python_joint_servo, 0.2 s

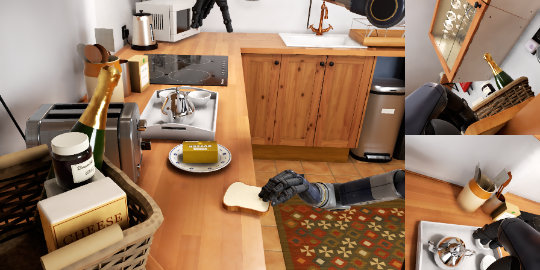R joints 44 101 -70 93 65 -102 76, 544 -235 362, 1 3 -100, 84 -54 -1, 96, tips 15 -12 123, 21 106 124, 4 106 125, -13 107 122, -28 104 102. L joints 71 -14 -113 43 -128 -101 128, 392 69 12, 82 52 -24, -21 -11 -97, 7, tips 16 -36 125, 21 -58 126, 4 -58 126, -12 -70 122, -28 -72 109. Torso joints 713. Camera 498 780 519, 6 -90 -43, -100 -7 1
right.servo_j([0.770, 1.763, -1.215, 1.623, 1.141, -1.773, 1.322])
right.gripper.move(0.096)
right.move_thumb(0.015, -0.012, 0.123)
right.move_index(0.021, 0.106, 0.124)
right.move_middle(0.004, 0.106, 0.125)
right.move_ring(-0.013, 0.107, 0.122)
right.move_little(-0.028, 0.104, 0.102)
left.servo_j([1.237, -0.243, -1.975, 0.750, -2.228, -1.771, 2.232])
left.gripper.move(0.007)
left.move_thumb(0.016, -0.036, 0.125)
left.move_index(0.021, -0.058, 0.126)
left.move_middle(0.004, -0.058, 0.126)
left.move_ring(-0.012, -0.070, 0.122)
left.move_little(-0.028, -0.072, 0.109)
torso.move(0.713)

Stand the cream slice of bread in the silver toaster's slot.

right.servo_j([0.768, 1.764, -1.215, 1.622, 1.141, -1.774, 1.323])
left.servo_j([0.955, -0.094, -1.947, 0.932, -2.046, -1.738, 2.036])
left.gripper.move(0.005)
left.move_index(0.021, -0.057, 0.126)
left.move_middle(0.004, -0.057, 0.125)
